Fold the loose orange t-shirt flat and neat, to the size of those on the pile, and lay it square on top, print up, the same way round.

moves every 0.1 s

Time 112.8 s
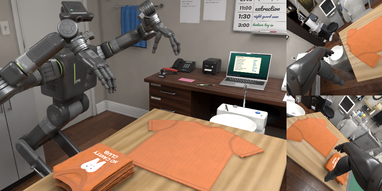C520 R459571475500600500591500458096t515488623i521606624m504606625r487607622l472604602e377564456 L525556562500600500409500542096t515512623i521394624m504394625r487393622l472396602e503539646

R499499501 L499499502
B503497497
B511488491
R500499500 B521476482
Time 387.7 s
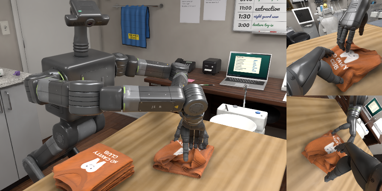C520 R535618440496598481521520596096t515488623i521606624m504606625r488607622l472603603e459561420 L541628471477586455421511561094t515506624i521397625m504397625r487396622l472397603e544589586

R499499488497499500500
R499499487497499500500
R499498486497500500500
R499499486498501501500
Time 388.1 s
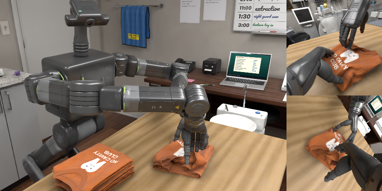C520 R535618434495597477521524595096t515488623i521606624m504606625r488607622l472603603e460561420 L541629471477586455421511561094t516506624i521397625m504397625r488396621l472397603e544589586

R498500485498501501500e501497502
R498500485498501500500
R499499485498501500500
R498500485498502500500 Lr499501501
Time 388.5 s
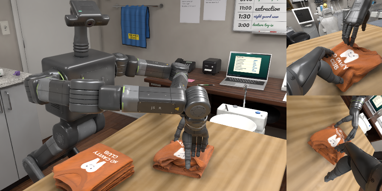C520 R535619428494596474522526594096t515488623i521606624m504606625r488607622l472603603e460560420 L541628471477586455421511561094t516506624i521397625m504397625r488396621l472397603e544589586

R497502486499502500500
R496502486499503500500
R496501486500503500500
R495501486501504500500
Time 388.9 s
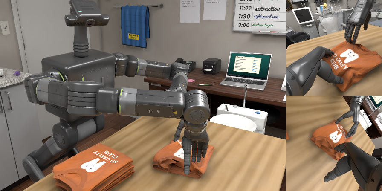C520 R534619422493596474525527593096t515488623i521606624m504606625r488607622l472603603e459561419 L541628471477586455421511561094t515506624i521397625m504397625r487396622l472397603e544589586

R495502487501504500500
R494503489501504499500
R495503491501504499500
R495503491 Lr499502500
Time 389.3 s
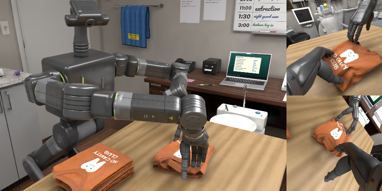C520 R532621418492597476531525592096t515488623i521606624m504606625r488607622l472603603e456562416 L541628471477586455421511561094t515506624i521397625m504397625r487396622l472397603e544589586

R495503492501502500500
R495502494501502500500
R497501497
hold
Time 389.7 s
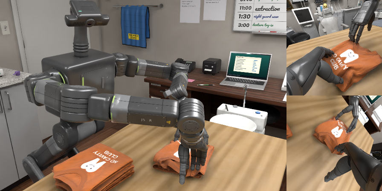C520 R531622416492597477533525591096t515488623i521606624m504606625r488607622l472603603e455563415 L541628471477586455421511561094t515506624i521397625m504397625r487396621l472397603e544589586

R499499500
hold
hold
hold
Lr500501501
hold
hold
hold
hold
hold
hold
hold
hold
hold
hold
Lr499502500
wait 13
Lr500501501
hold
hold
hold
hold
hold
Lr500502500
hold
hold
Lr499501500
hold
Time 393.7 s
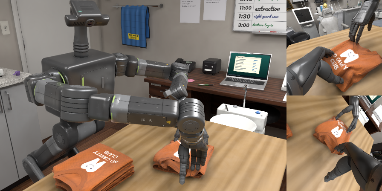C520 R531622416492597477533525591096t515488623i521606624m504606625r488607622l472603603e455563415 L541628471477586455421511561094t515506624i521397625m504397625r488396621l472397603e544589586

R499497500 L499500500
R498493500501500499500 L499495500
R498489499502500499500 L499491501
R498487499502500499500 L500487502
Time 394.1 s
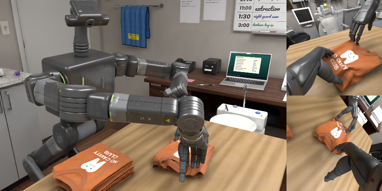C520 R530619415492597479533523592096t515488623i521606624m504606625r488607622l472603603e454563415 L541626471477586455421510561094t514506624i521397625m504397625r487397622l472397603e544588586

R498487500502500499500 L500484503501501500500t500501500
R497486500503501499500e499493500 L501483504501503499500t501503500r500499500
R495487500503502499500 L502483506503505498500t501504500
R492486501503502499500 L503483508504508497500t501503500
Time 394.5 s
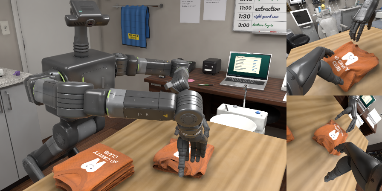C520 R530614416493598482535519592096t515488623i521606624m504606625r488607622l472603603e453560414 L542620473476588459425510565096t514509624i521397625m504397625r487396622l472397603e545584588

R488487503503502499500 L503483510505510497500
R485488504503502499500 L504483511506510497500
R485490505503503498500 L504485513506511496500
R485491505503503498500 L504486513506512495500
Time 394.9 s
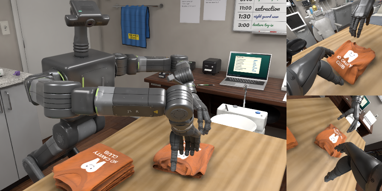C520 R525610417495599486537515591096t515488623i521606624m504606625r488607622l472603603e446558409 L544615477475591468434508575096t515510624i521397625m504397625r487396622l472397603e545578590

R486493505503503499500 L503489513506514495500
R486494505503503499500 L503490513506515494500
R487496506503502499500 L502492514506516494500
R487496506502502499500 L501492514505515494500e499491504
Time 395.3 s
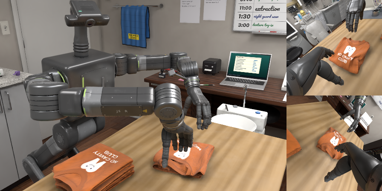C520 R519608420496599490541510590096t515488623i521606624m504606625r488607622l472603603e438557405 L546611484477596482454505588096t515510624i521397625m504397625r487396622l472397603e544574593

R489497505502502499500e487496495 L500494512504514494500
R489498505502502499500e489498495 L500495511504512495500
R492499503e493499497 L500497508503508497500
R496499502 L500498504502504498500
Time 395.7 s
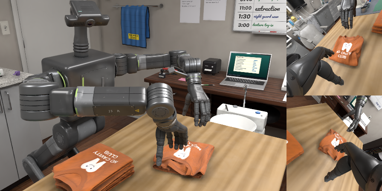C520 R516608421497600492543508590096t515488623i521606624m504606625r488607622l472603603e433556403 L546610488481598490467503594096t515510624i521397625m504397625r487396622l472397603e544572594

hold
L499499500500500500500
R499499500
R499499501 L498499500
R501501504 L495499499501500499500
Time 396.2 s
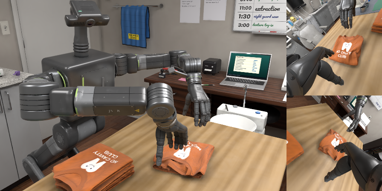C520 R516608421497600492543508590096t515488623i521606624m504606625r488607622l472603603e433556403 L546610488481598490467503595096t515510624i521397625m504397625r487396622l472397603e544572594

R503503507 L491499499502501499500
R505504509 L487499498503501498500
R505505510 L485499498503501498500
R505507512501500500500 L484500497504501498500
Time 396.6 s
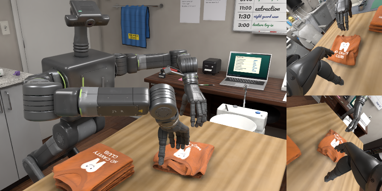C520 R518609424497600492543508590096t515488623i521606624m504606625r488607622l472603603e435557404 L543610488483598493468501595096t515510624i521397625m504397625r487396622l472397603e545570592

R505508512 L484501497504501498500
R506509511 L483501496504501498500
R505510510 L482501496504502497500
R504512509 L483502497505502497500
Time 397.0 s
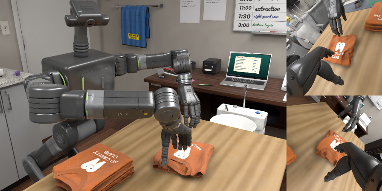C520 R521614429496600493543508590096t515488623i521606624m504606625r488607622l472603603e438559405 L536611486486599500470496595096t515510624i521397625m504397625r487396622l472397603e546569588

R503512508 L483502497505502498500
R502512507 L484503497505501498500
R501513506e503505501 L485503497504501497500
R501514505e503505501 L486504497505502497500
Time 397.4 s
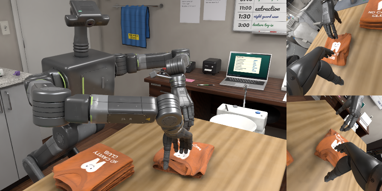C520 R522618431496600493543508590096t515488623i521606624m504606625r488607622l472603603e440561405 L530612485489599506472491595096t515510624i521397625m504397625r487396622l472397603e547568582

R501513504e503505501 L487505497505503497500
R501512503e503506501 L489507497505502498500
R500512503e503505501 L490508497504502498500
R500511502 L491508498504502498500
